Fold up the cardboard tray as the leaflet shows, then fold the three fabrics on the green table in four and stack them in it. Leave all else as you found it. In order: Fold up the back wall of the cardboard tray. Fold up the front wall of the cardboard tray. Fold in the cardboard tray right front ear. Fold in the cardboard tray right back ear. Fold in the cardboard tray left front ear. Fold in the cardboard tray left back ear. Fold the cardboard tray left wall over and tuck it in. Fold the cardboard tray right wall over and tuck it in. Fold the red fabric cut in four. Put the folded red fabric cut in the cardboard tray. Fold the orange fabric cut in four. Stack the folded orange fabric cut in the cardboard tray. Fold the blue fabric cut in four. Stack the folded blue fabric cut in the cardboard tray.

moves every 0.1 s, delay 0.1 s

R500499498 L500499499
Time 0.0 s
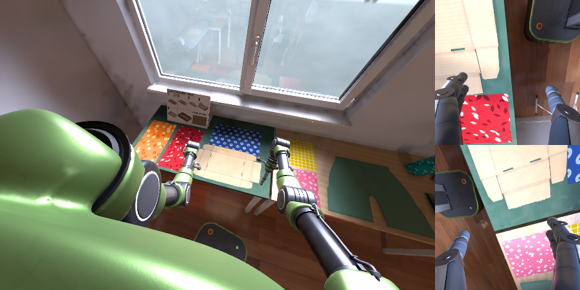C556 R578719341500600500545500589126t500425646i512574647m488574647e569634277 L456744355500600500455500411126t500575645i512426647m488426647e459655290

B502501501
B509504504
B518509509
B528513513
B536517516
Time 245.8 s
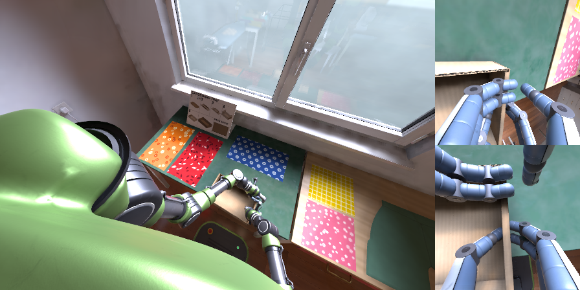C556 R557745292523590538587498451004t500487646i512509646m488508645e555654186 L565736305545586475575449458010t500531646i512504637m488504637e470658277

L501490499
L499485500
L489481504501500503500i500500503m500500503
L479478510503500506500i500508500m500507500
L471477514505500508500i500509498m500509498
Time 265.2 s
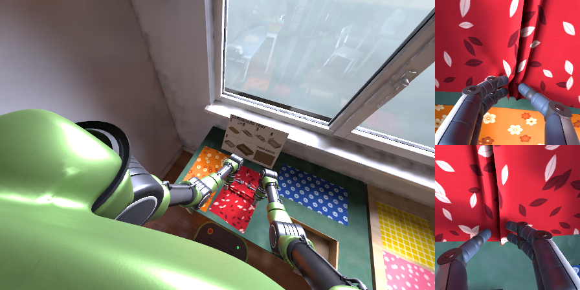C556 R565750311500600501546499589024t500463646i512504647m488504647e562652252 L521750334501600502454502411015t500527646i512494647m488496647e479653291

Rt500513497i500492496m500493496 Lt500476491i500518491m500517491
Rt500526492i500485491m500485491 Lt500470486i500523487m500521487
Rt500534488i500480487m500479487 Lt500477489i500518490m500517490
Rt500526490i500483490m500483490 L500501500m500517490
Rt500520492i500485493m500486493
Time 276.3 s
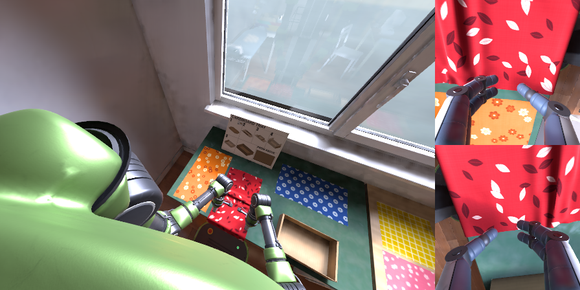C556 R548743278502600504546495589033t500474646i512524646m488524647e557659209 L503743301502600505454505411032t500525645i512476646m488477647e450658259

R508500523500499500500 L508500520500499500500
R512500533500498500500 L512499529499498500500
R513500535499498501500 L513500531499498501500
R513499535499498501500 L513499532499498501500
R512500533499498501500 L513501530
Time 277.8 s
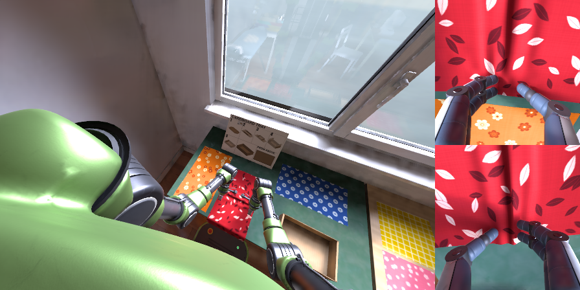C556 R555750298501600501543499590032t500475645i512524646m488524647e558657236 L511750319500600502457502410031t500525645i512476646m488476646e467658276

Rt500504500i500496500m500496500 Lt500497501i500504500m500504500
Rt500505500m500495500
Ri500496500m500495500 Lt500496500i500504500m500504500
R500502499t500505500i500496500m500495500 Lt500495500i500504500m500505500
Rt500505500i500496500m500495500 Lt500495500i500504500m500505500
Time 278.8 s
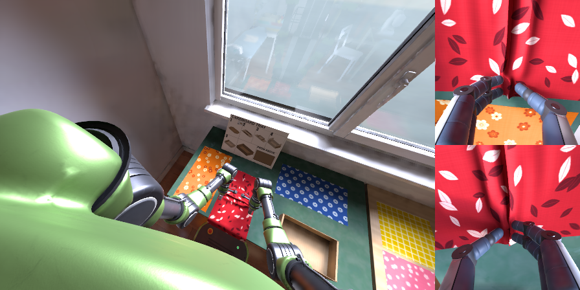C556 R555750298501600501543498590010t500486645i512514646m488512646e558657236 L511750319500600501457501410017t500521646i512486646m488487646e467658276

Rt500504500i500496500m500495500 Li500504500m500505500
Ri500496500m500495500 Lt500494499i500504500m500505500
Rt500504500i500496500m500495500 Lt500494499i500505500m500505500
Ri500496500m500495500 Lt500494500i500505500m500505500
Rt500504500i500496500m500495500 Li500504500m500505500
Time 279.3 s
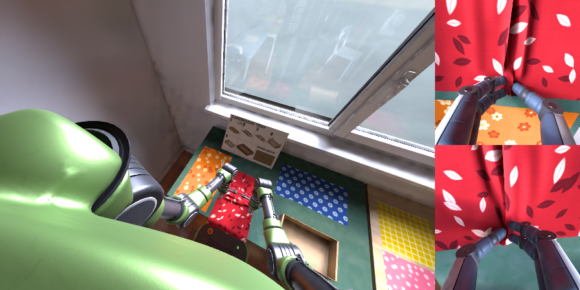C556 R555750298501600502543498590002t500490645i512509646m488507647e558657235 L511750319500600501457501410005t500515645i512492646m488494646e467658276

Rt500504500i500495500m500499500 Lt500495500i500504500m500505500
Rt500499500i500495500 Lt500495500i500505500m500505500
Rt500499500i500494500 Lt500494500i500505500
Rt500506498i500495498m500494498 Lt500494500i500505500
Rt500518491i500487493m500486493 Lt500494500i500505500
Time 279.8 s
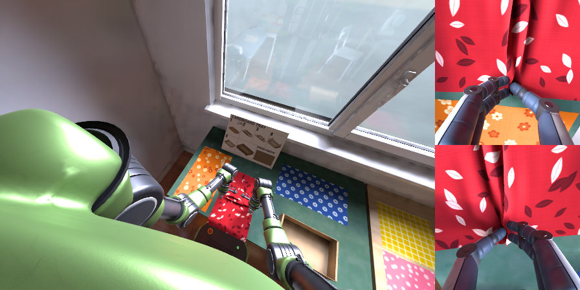C556 R555750298501600502543498590000t500489646i512506647m488507647e558657236 L511750319500600501457501410000t500512646i512496647m488498647e467658276

Rt500528484i500480489m500478489 Lt500493499
Rt500529482i500478487m500477487 Lt500492499
Rt500527483 Lt500491496i500507497m500506497
Lt500480490i500516492m500514493
Lt500470482i500524486m500522487
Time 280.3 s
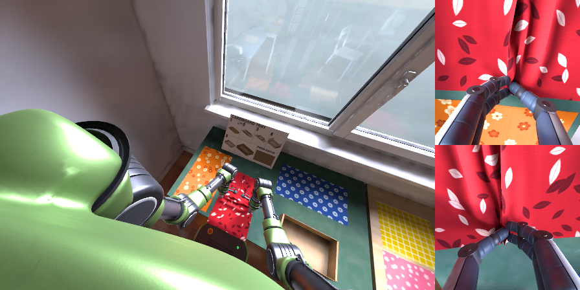C556 R555750298501600502543498590000t500493644i512505646m488505646e558657236 L511750319501600501457501410000t500511647i512497648m488499647e467658276

Lt500468479i500526484m500524485
Li500525485
hold
Lt500470481
hold
hold
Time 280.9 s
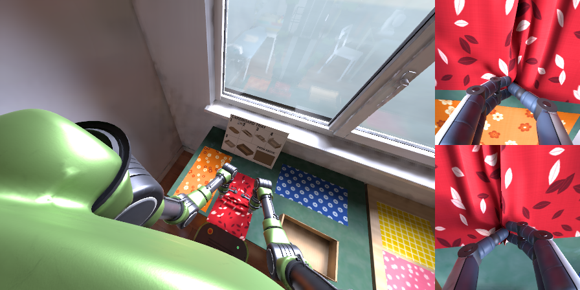C556 R555750298501600502543498590000t500493644i512505646m488505646e558657235 L511750319501600502457502410000t500509645i512498647m488501646e466658276

R500498499 L498500499
R500495498 L498496499
R500492498 L498493499
R500489498 L499490499
R499486498502500499500 L499487498501500499500
R499484499503500499500 L499484498503500499500
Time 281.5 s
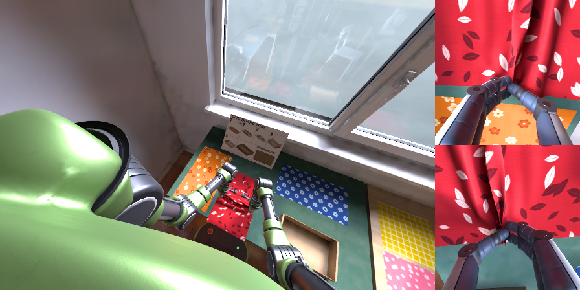C556 R555746297501600502543497590000t500493644i512505646m488505646e557657232 L511746319501600502457502410000t500508645i512499647m488501646e465658274

R499482499504500498500 L499482498504500498500
R500482499504500498500 L500482499504500498500
R500487499 L500487499
Lm500522487
hold
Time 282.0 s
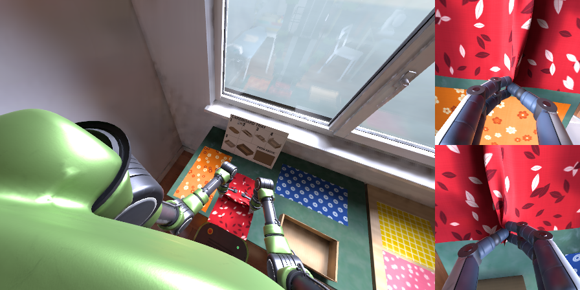C556 R555741298503600506543493590000t500493644i512505646m488505646e557658228 L511741319503600506457507410000t500508645i512499647m488501646e462659270

hold
hold
hold
hold
hold
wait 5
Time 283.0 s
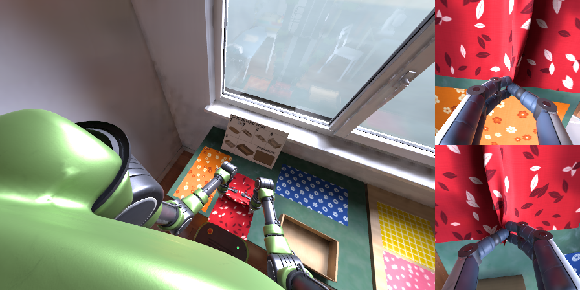C556 R555741297503600506543493590000t500493644i512505646m488505646e557658227 L511741319503600506457507410000t500508645i512499647m488501646e462659270

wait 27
R500487499505500498500 L500488500506500498500
R500475500510500495500 L500476500511500495500
R500466500514500493500 L500466500514500493500
R500463499516500492500 L500463499515500493500
R500463500516500493500 L500462500516500493500
R501463501516500493500 L501463501516500493500
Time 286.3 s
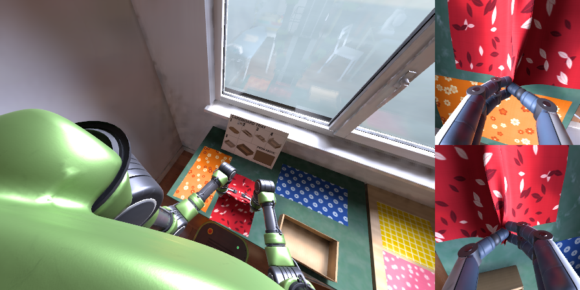C556 R555730298511597522542476588000t500493644i512505646m488505646e556659215 L511730320510597522458524412000t500508645i512499646m488501646e453659261

R502463502515500493500 L501463502515500493500
R502463502514500493500 L502462503514500493500
R503462503513500493500 L502461504514500493500
R504460504512500494500 L504460504513500494500
R505459505512500495500 L505460505512500494500
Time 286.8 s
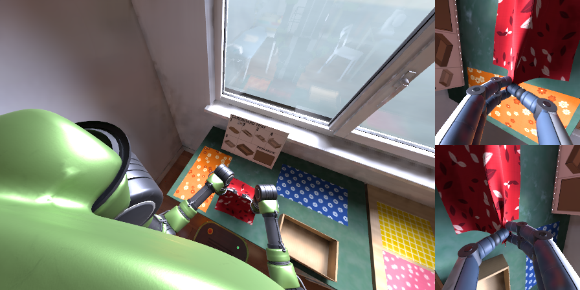C556 R557714300520589541538454580000t500494644i512505646m488505646e557658205 L512714322520589541462546420000t500508645i512499646m488501646e444657253

R506459505511500495500 L506459506511500495500
R506461505510501495500 L507461507509501495500
R508464504508503495500 L509464508508503496500
R510471502507505496500 L513471509507505497500
R512477500505508497500 L518477511506507498500
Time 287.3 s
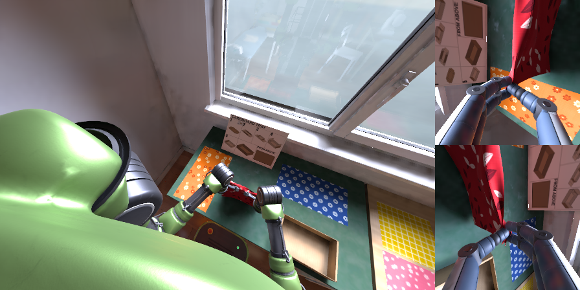C556 R560698303526581553536441572000t500494644i512505646m488505646e557658201 L516698325527581553464559428000t500508645i512499646m488501646e443657253

R514483498504510498500 L522483513504510498500
R515487497503512498500 L525486514503512498500
R515489497502512499500 L526489514502512499500
R514490497502512499500 L526490513502512499500
R510493498501509499500 L518493509
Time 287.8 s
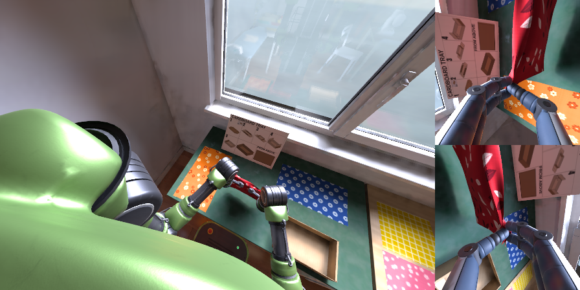C556 R566690302537577552545436562000t500494644i512505646m488505646e557658201 L527691331537577552455564438000t500508645i512499646m488501646e450658259

R505496498
hold
L500499499500501500500
hold
hold
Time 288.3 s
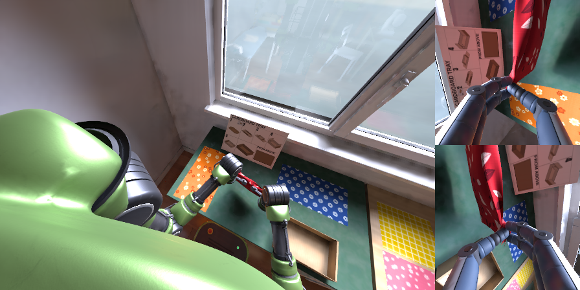C556 R568690302540577550548436560000t500494644i512505646m488504646e557658201 L529690332540577550452564440000t500508645i512499646m488501646e452659261

hold
hold
hold
hold
hold
hold
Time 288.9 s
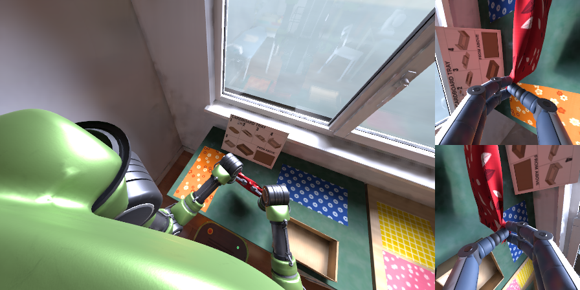C556 R568690302540577550548436560000t500494644i512505646m488504646e557658201 L529690332540577550452564440000t500508645i512499646m488501646e452659261

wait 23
R505500497500504500500 L510500503500504500500
R511501494500509500500 L521501506500509500500
R516502493500513500500 L531502509500513500500
R518502493500514500500 L534502510500514500500
R518502493500514500500 L535501510500514500500
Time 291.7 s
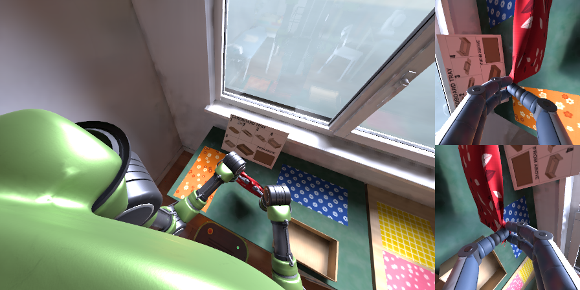C556 R571690300545577546553436555000t500494644i512505646m488504646e556658201 L536690335544577546446564445000t500508645i512500646m488501646e458659266

R517501493500514500500 L535501510500514499500
R516501493500514500500 L534501509500514499500
R515501494500514499500 L534501508500514499500
R515502494500514499500 L535501508501514500500
R515502495500514499500 L536501507501514500500
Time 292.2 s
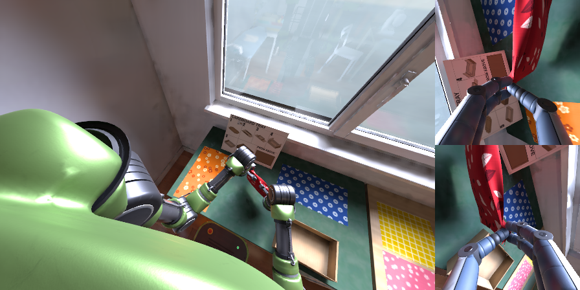C556 R579691298553577536563436543000t500494644i512505646m488504645e555658202 L551691338553577536437564457000t500508645i512500646m488501646e468658274

R515502495501515500500 L536501507500514500500
R515502496501514500500 L535501507500514500500
R512503496500513500500 L530503505500513500500
R506506495500511500500 L524506503500512500500
R497511494499509501500 L511511500500509501500
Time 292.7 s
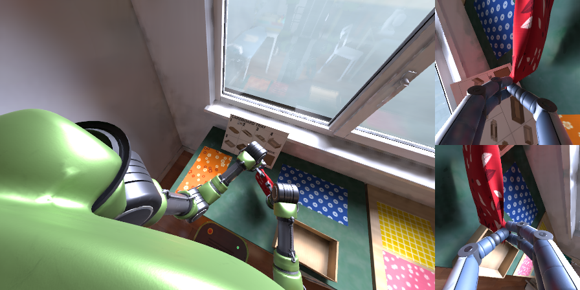C556 R585692296559577525571436530000t500494644i512505646m488504645e555658204 L566693341559577525429564470000t500508645i512500646m488501646e478655281

R489516492500506502500 L499515497500506502500
R481521491499503502500 L485521493499503502500
R475524490499501503500 L476524491499501503500
R471526489499500504500 L471527490499500504500
R470528489499500505500 L470527490499500504500
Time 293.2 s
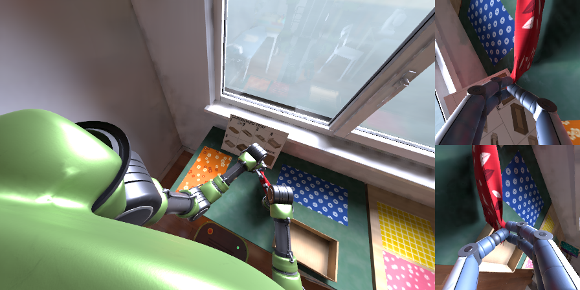C556 R579700293559578520574438525000t500494644i512505646m488504645e555658200 L563700339558579520425562475000t500508645i512500646m488501646e475656279

R469529489499500505500 L469529490498500505500
R469529489498500506500 L469529489498500505500
R469529489498500506500 L469529489498500506500
R469529489498500506500 L469529489498500506500
R469529489498500506500 L469529489498500506500
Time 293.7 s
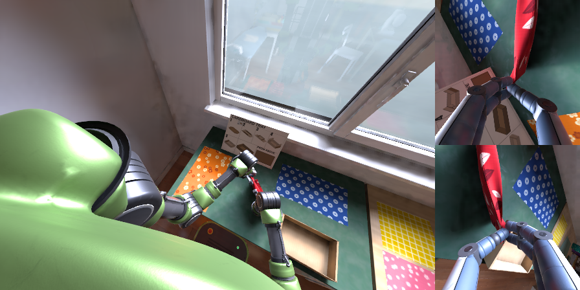C556 R566712288553583518579444527000t500494643i512505646m488504645e558657197 L551713335552583518421555473000t500508645i512500646m488501646e468658274

R469529489498500506500 L469528489499500506500
R469528488498500506500 L469528489499500506500
R470528488498500506500 L469528489498500506500
R470527489498500507500 L469528489498500506500
R470527489499500507500 L470526490498500505500
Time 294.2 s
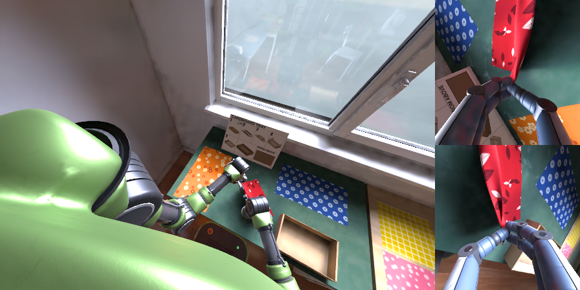C556 R554725284546587515583451528000t500494643i512505646m488504645e561657197 L538725331545588515417548472000t500508645i512500646m488501646e462659270

R470526490499500507500 L471526490498500505500
R471525489498500506500 L471525490498500506500
R471525490498500506500 L471525489499500506500
R471525490498500506500 L471524489499500506500
R471525490498500506500 L471524490499500506500
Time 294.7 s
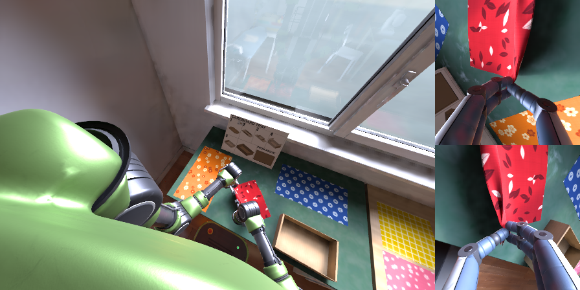C556 R541736280539591512587459529000t500494643i512505646m488504645e562657199 L526736327538592513413540471000t500508645i512500646m488501646e458659266

R471524489498500507500 L471524490498500506500
R472524489498500507500 L471525490498500506500
R473523490499500506500 L473523490498500505500
R481517493499500504500 L480517492499500504500
hold
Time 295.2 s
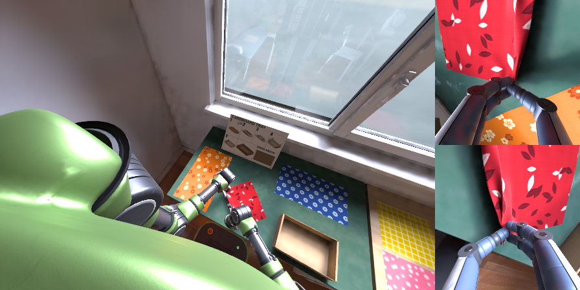C556 R529746276531594510590467530000t500494643i512505646m488504645e563658203 L514747323531595510410532470000t500508645i512500646m488501646e456659264

R496502498
hold
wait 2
Rt500522487i500483490m500482490 Lt500475485i500519489m500518489
Rt500507495i500497496m500497496 Lt500491494i500502496m500502496
Rt500488501i500513500m500513500 Lt500510500i500485500m500482500
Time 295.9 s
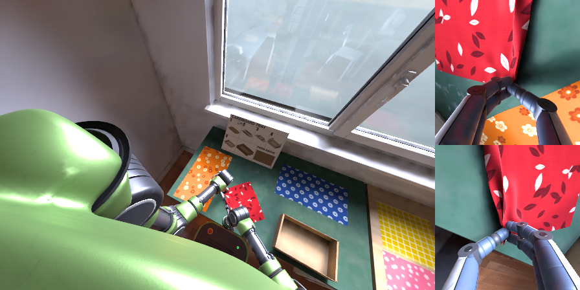C556 R528748275530595510590469530000t500494643i512506645m488506645e563658203 L512748322529595510410531470000t500508644i512498645m488499646e456659264

Rt500481502i500518501m500518501 Lt500517501i500478501m500476501
Rt500478503i500519502m500520502 Lt500520502i500476501m500476501
Rt500487502i500512502m500512502 Lt500512501i500485501m500486501
Rt500496501i500504501 Lt500504500i500494500m500495500
Rm500501500
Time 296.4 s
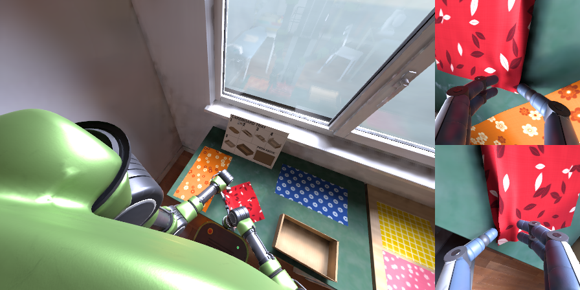C556 R528748275530595510590469530032t500475646i512524647m488524647e563658203 L512748322529595510410531470033t500525645i512476646m488476647e456659264

Ri500499500
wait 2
R499487498500496502500 L492487498499497501500
R499476497499492503500 L486476496499493503500
R504472499499488504500 L483471495499488504500
R512476503499485503500 L486476494499484503500
R522484507499481502500 L491484494499481502500
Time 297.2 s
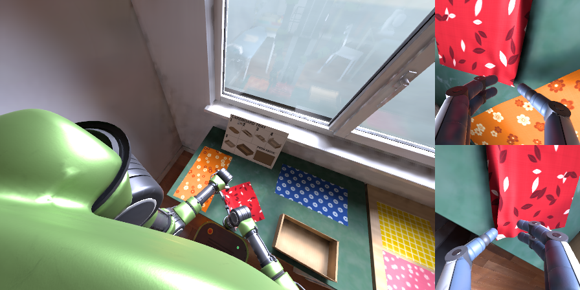C556 R529740275525596512587473541032t500475646i512524647m488524647e563657200 L508740321525596512413528459033t500525645i512476646m488476647e453659260

R529489511499479502500 L496490495499479502500
R532493514498478501500 L498493494498478502500
R532494516499478501500 L500494493498478502500
R531494517499477500500 L500494492498478501500
R530494518499477501500 L501494491499477501500
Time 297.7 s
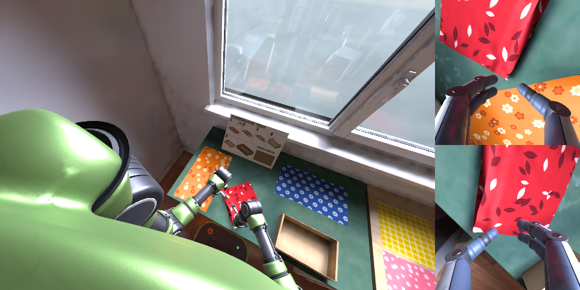C556 R540737280518597517573475564032t500475646i512524647m488524647e559658201 L506737319518597516427525436033t500525645i512476646m488476647e452658259

R529494519498477500500 L501494490499477501500
R528495519498478500500 L502495489498478501500
R527497520498479500500 L504497488498478501500
R525499520497479501500 L506499488497479501500
R523500522497479501500 L507500487497479501500
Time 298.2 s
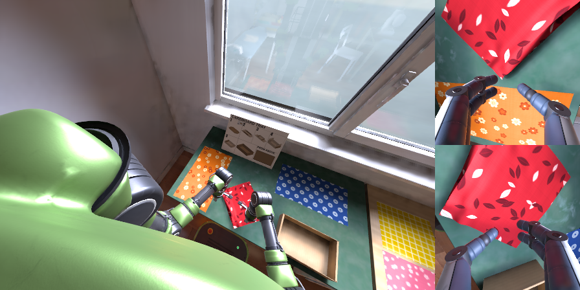C556 R552735289511598519549478584032t500475646i512524647m488524647e556659210 L507735315511598519451522415033t500525645i512476646m488476647e451658259

R521501522497479501500 L508501487497479501500
R519502522497479501500 L509502486497479501500
R518502522496479500500 L510503486496479501500
R517502522496479500500 L511503486496479500500
R516502522496479500500 L512502486496479500500
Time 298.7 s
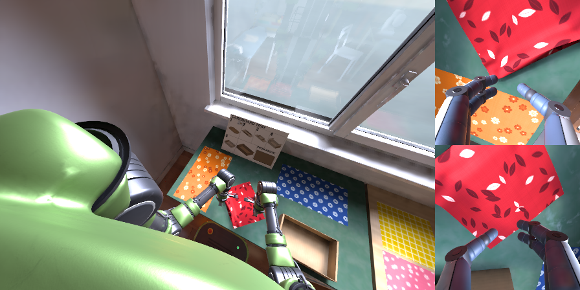C556 R560736298503599517521483596032t500475646i512524647m488524647e557659224 L511736309503599517479517404033t500525645i512476646m488476647e451658260

R514502523497479500500 L514502486496479500500
R513502522497481499500 L514502486496481500500
R508501515498486499500 L510502490497486499500
hold
hold
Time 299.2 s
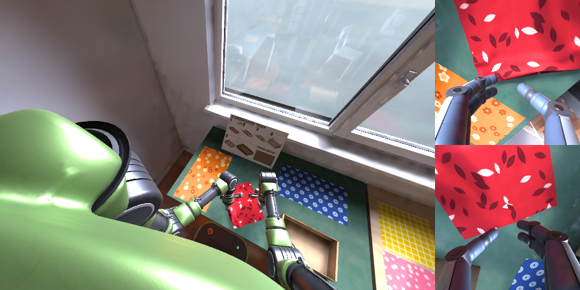C556 R566737307499599512495488599032t500475646i512524647m488524647e558657234 L516737304499599512505512401033t500525645i512476646m488476647e452659260

R500499499
hold
hold
R497504501498502501500 L504503495499502501500
R495508503497504501500 L509507490497504501500
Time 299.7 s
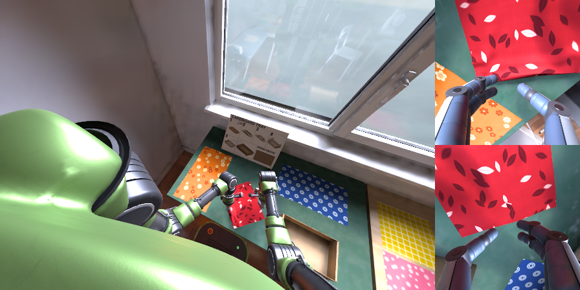C556 R566737307499599512494488599032t500475646i512524647m488524647e558657235 L516738304499599512506512401033t500525645i512476646m488476647e452659261

R493511504495505501500 L513511487496505501500
R492512504495505501500 L514512487495505501500
R491512503495505500500 L514512488495506500500
R491512501495505500500 L513512488495505500500
R494515500496504500500 L509516492496504499500
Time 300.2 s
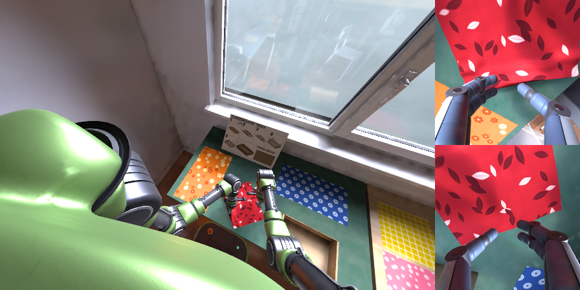C556 R563742308499600505501495600032t500475646i512524647m488524647e558655243 L521742299499600506499506400033t500525645i512476646m488476647e457659265

R496519499497502500500 L505520495496502499500
R499519500 L502519498
R499515499 L500515499
R500509500 L500510500
R500506499 L500507500
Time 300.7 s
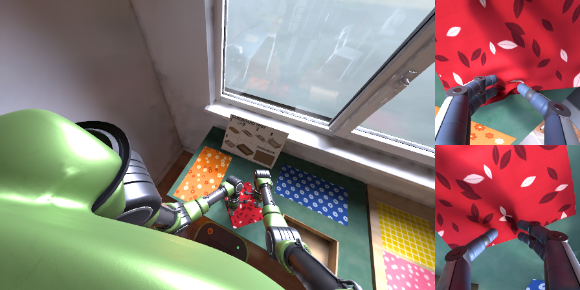C556 R562749308499600502503498600032t500475646i512524647m488524647e558653248 L523749297499600502497502400033t500525645i512476646m488476647e460659267

R500503499 L499504499
Lt500500501
R500503499500500500500 Lt500499500i500501500m500502500
Lt500496499i500504499m500505499
Lt500494499i500505499m500506499
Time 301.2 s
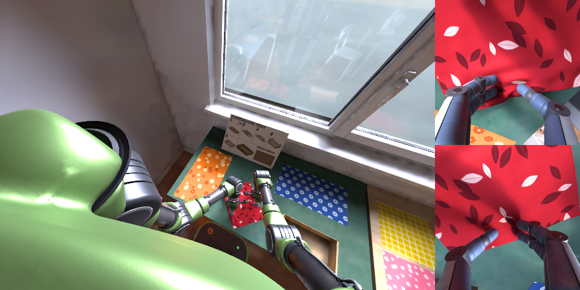C556 R562750309499600501503499600032t500475645i512524647m488524647e558653250 L523750298500600502497502400032t500524645i512476646m488476646e461659268

Lt500495499m500504499
Lt500498500i500502500
Rt500504500i500495500m500496500 Lt500497500i500503500m500503500
Rm500495500 Lt500488496i500510497m500510497
Rt500505500i500494500 Lt500478491i500518494m500518494
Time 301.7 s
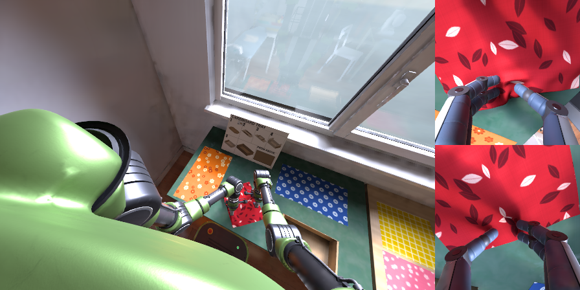C556 R562750309499600501503499600028t500477645i512521647m488522647e558652250 L523750298500600502497502400019t500517643i512481645m488482645e461659268

Rt500504500i500494500m500495500 Lt500476488i500521492m500521492
Rt500504500i500495500m500495500 Lt500482491i500517494m500517494
Rt500504500i500495500m500495500 Lt500485492i500514495m500515494
R500502499t500504500i500494500m500495500
Rt500504500m500495500 Lt500484492i500514495m500515494
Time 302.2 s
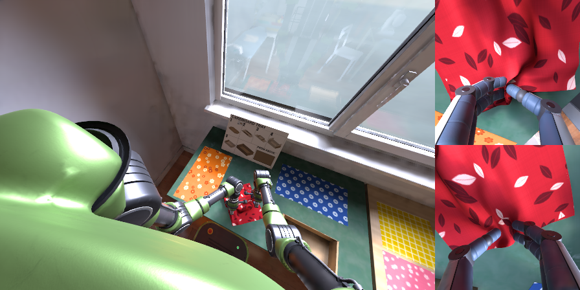C556 R562750309499600501503499600017t500481645i512515647m488515646e558653250 L523750298500600502497502400000t500507640i512491643m488491643e461659268

Rt500504500i500494499m500495500
Rt500504500i500494499m500495500 Lt500483491i500514494m500516493
Rt500504500m500495500 Li500515494
Rt500504500i500495500m500495500 Lt500482491
Ri500496500m500495500
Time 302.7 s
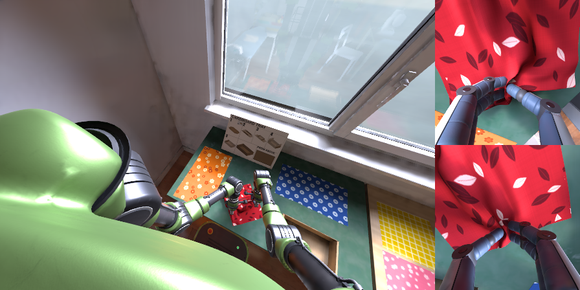C556 R562750309499600501503499600006t500485645i512509646m488508647e558653250 L523750298500600502497502400000t500507640i512492643m488491644e461659268

Rt500501500i500496500m500495500 Lm500517493
Rt500499500i500495500m500495500 Lt500482490i500516493
Rm500495500
Ri500495500m500495500 Lt500481490m500518492
Rt500504498i500497498m500496498
Rt500516493i500488494m500488494
Rt500526487i500481489m500481489 Lt500481489i500517492
